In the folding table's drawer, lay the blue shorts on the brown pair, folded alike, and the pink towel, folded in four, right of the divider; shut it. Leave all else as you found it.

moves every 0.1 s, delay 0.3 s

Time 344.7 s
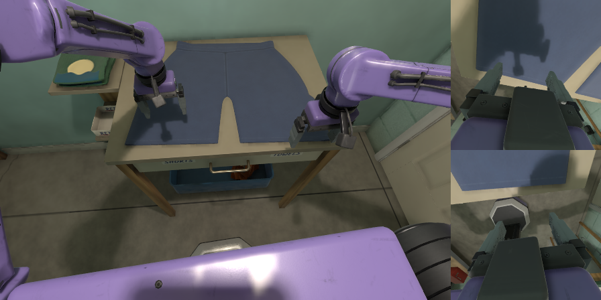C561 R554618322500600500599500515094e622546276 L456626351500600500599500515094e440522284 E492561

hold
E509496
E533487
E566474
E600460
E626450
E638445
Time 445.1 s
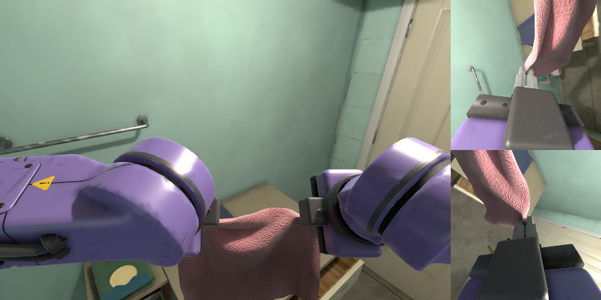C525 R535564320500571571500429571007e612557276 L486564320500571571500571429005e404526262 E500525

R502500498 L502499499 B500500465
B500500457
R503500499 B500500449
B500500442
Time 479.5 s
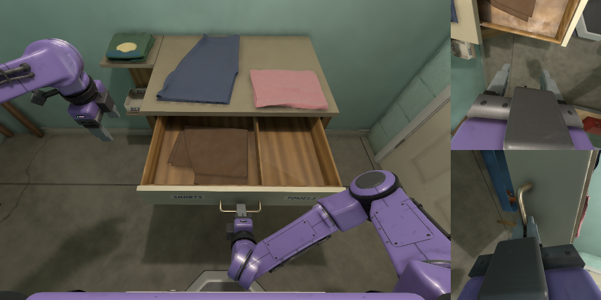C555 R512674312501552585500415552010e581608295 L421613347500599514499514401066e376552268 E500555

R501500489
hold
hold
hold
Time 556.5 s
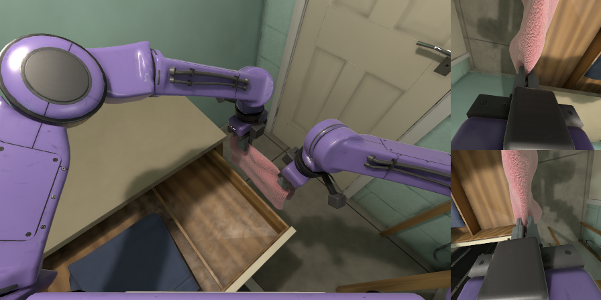C555 R538631315485597517577500564011e623577273 L514632344500600500423500436009e450542301 E500555

R486514488 L485513488
R485513487 L484513488
R485513487 L484513488e488499501
R485514486 L484514488
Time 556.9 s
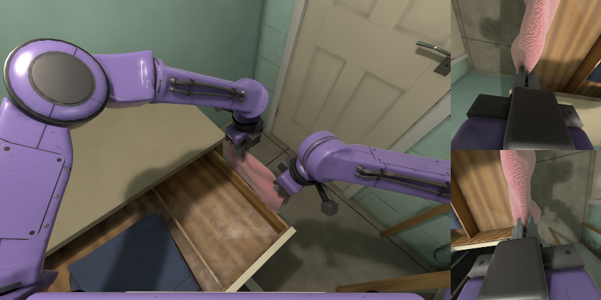C555 R535637312485597517577500564011e622579275 L511637341500600500423500436009e448542302 E500555

R486515486499499499500 L484514487
R486515487 L485514488
R487515487e488511511 L485514488
R486515487499500499500e490514510 L485515488
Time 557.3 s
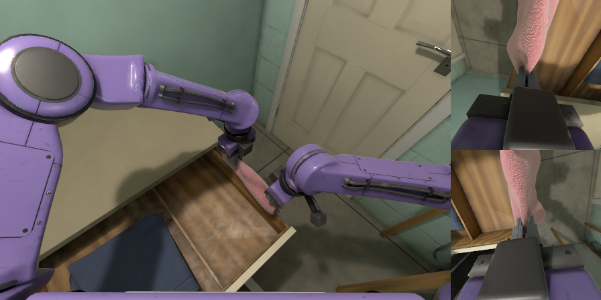C555 R530641308486597517577500564011e619582279 L506642337500600500423500436009e444541302 E500555

R487516487e488513510 L485515488
R487516487499500499500e487511511 L485515488
R487516487e487511510 L486515488
R487516487498500499500 L485516488
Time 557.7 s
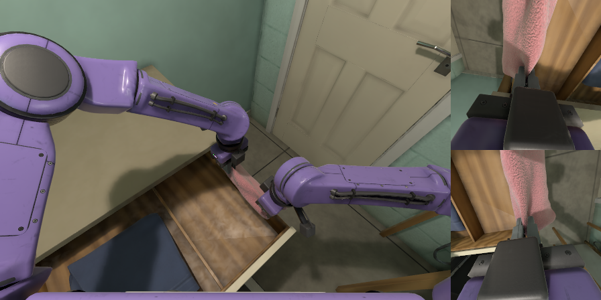C555 R525647304486598516577500564011e615586283 L501647333500600500423500436009e442541302 E500555

R486516487 L486515488
R486516487 L486516489
R486516487499499499500 L485515489
R487516487 L485516489
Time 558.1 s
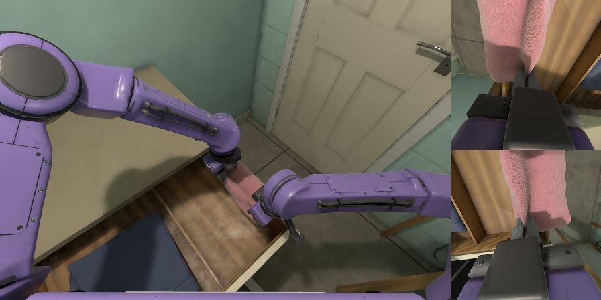C555 R520653299487598515577500564011e611590286 L496653328500600500423500436009e440541302 E500555

R487516487 L485515488
R487516487 L486515488
R487516487499500499500e484515506 L486515489
R487516487 L486516489
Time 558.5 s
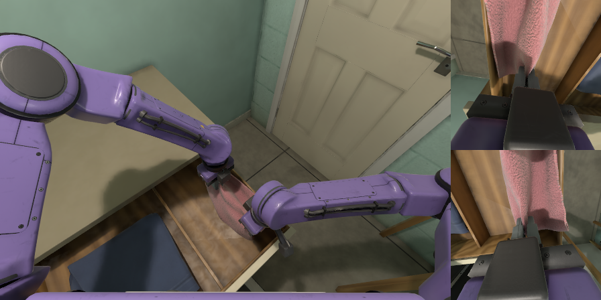C555 R516658295488598514577500564011e605593290 L491659325500600500423500436009e440541302 E500555

R486516487 L485516489
R486516487 L485515488
R486515487 L484514488
R486515486499500499500 L485514488
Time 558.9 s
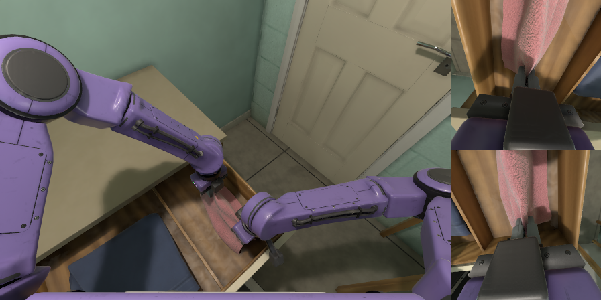C555 R512663292489598514577500564011e600598292 L487664321500600500423500436009e440542303 E500555

R486514486 L484514488e501503501
R486514486 L485514488
R485514486499499499500e482515501 L484513488
R485514486 L484513488
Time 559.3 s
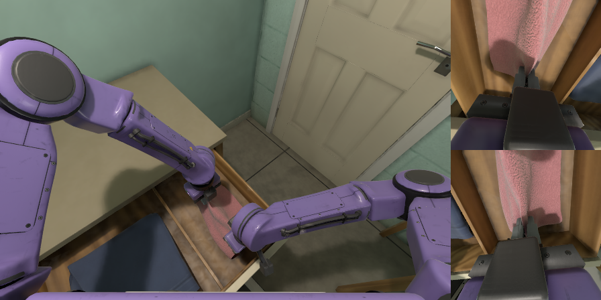C555 R507669288489598514577500564011e594602293 L482669317500600500423500436009e441542303 E500555

R485512486 L483512488
R485511486499500500500 L484510488
R489507489 L488506491
hold
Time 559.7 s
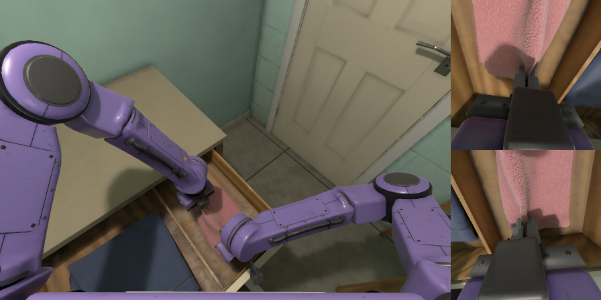C555 R501674283490599513577499564011e588607294 L476674312500600500423500436009e442543303 E500555

hold
hold
hold
R502491500501500497500 L500490502502500499500
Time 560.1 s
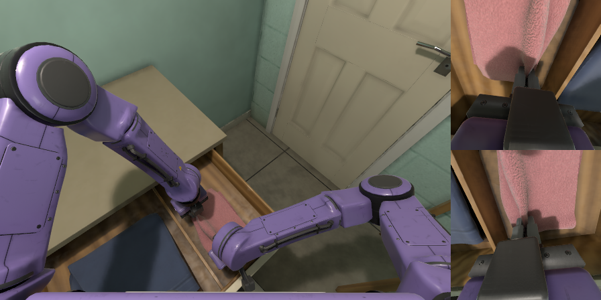C555 R498676281490599513577500564011e584609294 L473676310500600500423500436009e444543303 E500555

R503480502503500496500e493492508 L502479503504500497500
R504471503505501494500e490487512 L503470505505500495500
R505469503506501494500e489485513 L503468505505500494500
R506468505506501493500e486481514 L505468506505500493500
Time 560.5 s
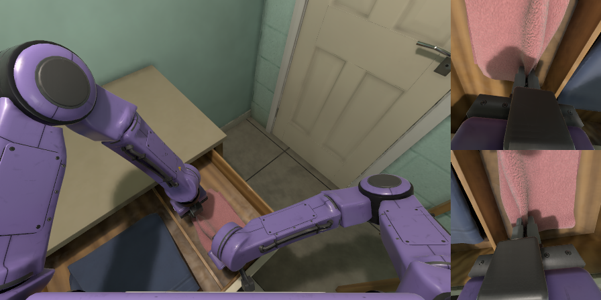C555 R499673281491599514577498564011e584608295 L474673310502600502423502436009e444540301 E500555

R507470507506501492500e486479515 L507469508507500492500
R510471509507502491500e485475516 L510470511508500491500e502473481
R514473511508502489500e484472516 L513472513509500490500e498478483
R517474513509503488500e485468515 L516473514509500489500e478488491
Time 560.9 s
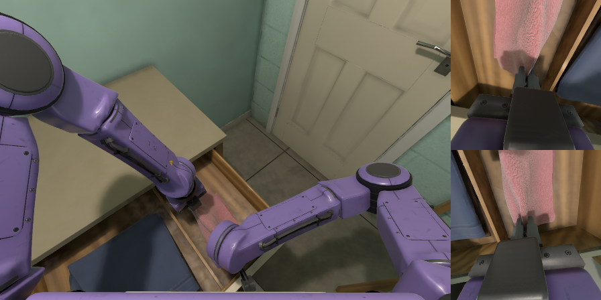C555 R500662283498598521577488562011e580602300 L476662312509599508424512437009e441530296 E500555

R518476516510503488500e486467514 L517475516509500488500e460499498
R519480517510503488500e488467512 L519478519510500488500e448511504
R521485519509503488500e491469509 L521484521510500488500
R523491520509503488500e495476506 L524490522510500488500
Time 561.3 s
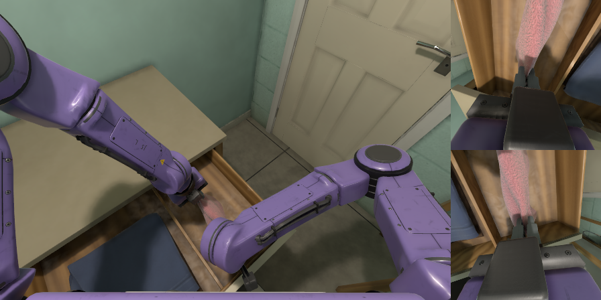C555 R505653288511595531577473558011e576592305 L480654317521596518426527439009e436525292 E500555

R525496521509503488500 L525495522510500488500
R526500521509502489500 L526498523510500488500
R527502521509502489500 L526500523510499488500
R527502521509503489500 L526501524510499489500
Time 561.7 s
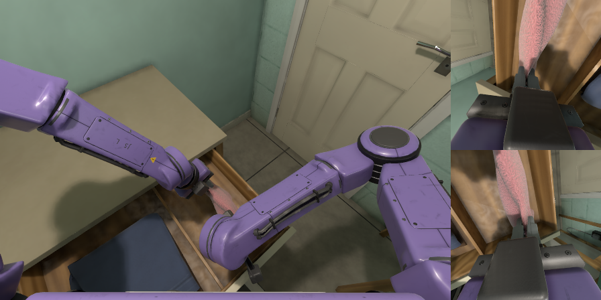C555 R513649294524588540574457552010e575583307 L488650323533590527430543443009e421533296 E500555

R526502520508503490500e502488501 L525501522509499489500
R518501515505502492500e500495500 L517500516507500492500
Re500499500
R503500501501501498500
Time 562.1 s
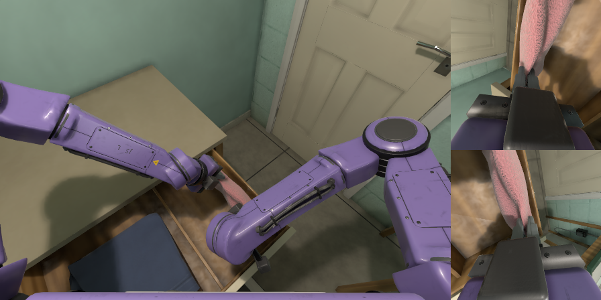C555 R522650302535580549569443545010e576578307 L497650331544582537437557448008e414547300 E500555

hold
L500499500
hold
hold
